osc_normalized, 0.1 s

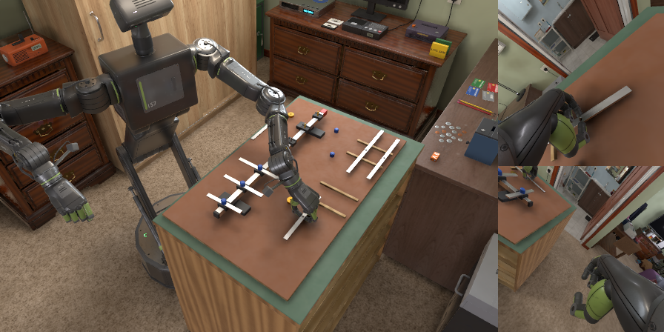R 351 -420 1013, 0 0 -100, 97 26 0, 15, tips 18 26 107, 17 68 107, 6 43 74, -10 40 66, -21 39 60. L 677 176 869, -1 5 -100, -96 -29 0, 2, tips 18 -34 106, 19 -57 108, 6 -44 69, -10 -40 61, -21 -40 55. Base. Camera 1248 -443 1926, -59 41 -70, 60 80 -3

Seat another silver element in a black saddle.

[0.000, 0.000, 0.000, 0.000, 0.000, 0.000, 0.68, 0.000, 0.000, 0.000, 0.000, 0.000, 0.000, 0.000, 0.000, 0.000, 0.000, 0.000, 0.000, 0.000, 0.000, 0.000, -0.006, 0.000, 0.022, 0.001, 0.001, -0.007, 1.00, -0.002, 0.007, 0.006, -0.005, -0.008, 0.002, 0.000, 0.000, -0.006, 0.000, 0.000, 0.000, 0.000, 0.000, 0.000, 0.000, 0.000, 0.000]
